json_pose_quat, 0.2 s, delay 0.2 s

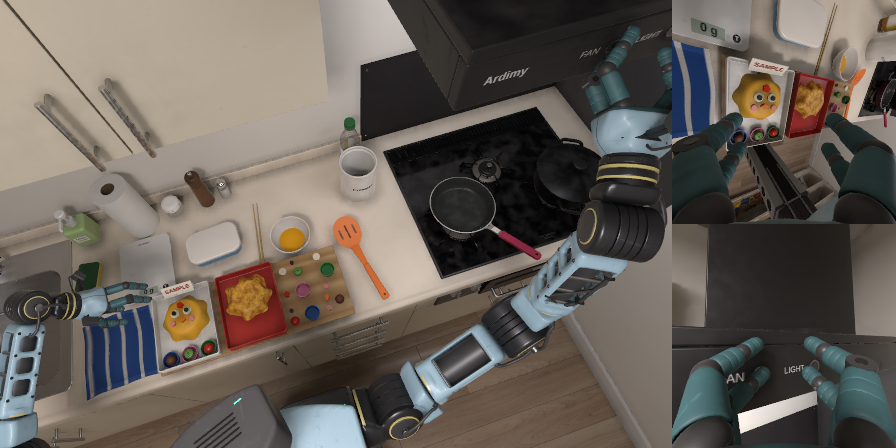R 336 -614 1713, 79 -45 43, -49 -87 0, 42, tips 18 -29 131, 19 29 131, -19 28 131, -19 -24 130. L 479 297 1112, 9 -52 -85, 15 -83 53, 86, tips 19 51 131, 19 -51 131, -19 -51 131, -19 51 131. Base. Camera 60 -159 2061, 44 -9 -89, -30 -95 -5
{"right": {"position": [0.336, -0.614, 1.713], "rotation": [0.214, 0.518, -0.138, 0.817], "gripper": 0.042, "thumb": [0.018, -0.029, 0.131], "index": [0.019, 0.029, 0.131], "middle": [-0.019, 0.028, 0.131], "ring": [-0.019, -0.024, 0.130]}, "left": {"position": [0.479, 0.297, 1.112], "rotation": [0.275, 0.958, 0.085, 0.023], "gripper": 0.086, "thumb": [0.019, 0.051, 0.131], "index": [0.019, -0.051, 0.131], "middle": [-0.019, -0.051, 0.131], "ring": [-0.019, 0.051, 0.131]}, "base": [0.000, 0.000, 0.000]}

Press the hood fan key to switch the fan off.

{"right": {"position": [0.337, -0.616, 1.712], "rotation": [0.215, 0.518, -0.140, 0.816], "middle": [-0.019, 0.029, 0.131], "ring": [-0.019, -0.032, 0.132]}, "left": {"position": [0.481, 0.296, 1.111], "rotation": [0.274, 0.958, 0.086, 0.022], "gripper": 0.087, "thumb": [0.019, 0.052, 0.131], "index": [0.019, -0.052, 0.131]}, "base": [0.000, 0.000, 0.001]}
